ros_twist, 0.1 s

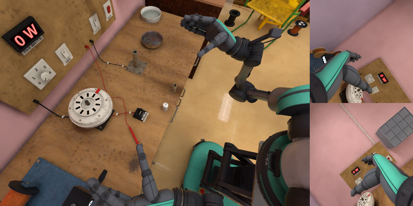R 517 -187 1253, 69 73 3, 67 -65 35, 96, tips 15 -12 123, 21 106 124, 4 106 125, -13 107 122, -28 104 102. L 550 217 1209, 87 -49 6, -49 -87 1, 96, tips 15 12 123, 21 -106 124, 4 -106 125, -13 -107 122, -28 -104 102. Camera 476 207 1558, 16 -42 -89, -91 -41 2

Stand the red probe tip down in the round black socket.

right_twist: {linear: {x: 0.003, y: 0.000, z: -0.003}, angular: {x: 0.00, y: 0.00, z: 0.00}}
right_gripper: {position: 0.096}
right_thumb: {thumb_x: 0.000, thumb_y: 0.000, thumb_z: 0.000}
right_index: {index_x: 0.000, index_y: 0.000, index_z: 0.000}
right_middle: {middle_x: 0.000, middle_y: -0.020, middle_z: 0.000}
right_ring: {ring_x: 0.000, ring_y: 0.000, ring_z: 0.000}
right_little: {little_x: 0.000, little_y: 0.000, little_z: 0.000}
left_twist: {linear: {x: 0.004, y: -0.002, z: -0.005}, angular: {x: 0.00, y: 0.00, z: 0.00}}
left_gripper: {position: 0.096}
left_thumb: {thumb_x: 0.000, thumb_y: 0.000, thumb_z: 0.000}
left_index: {index_x: 0.000, index_y: 0.000, index_z: 0.000}
left_middle: {middle_x: 0.000, middle_y: 0.000, middle_z: 0.000}
left_ring: {ring_x: 0.000, ring_y: 0.000, ring_z: 0.000}
left_little: {little_x: 0.000, little_y: 0.000, little_z: 0.000}
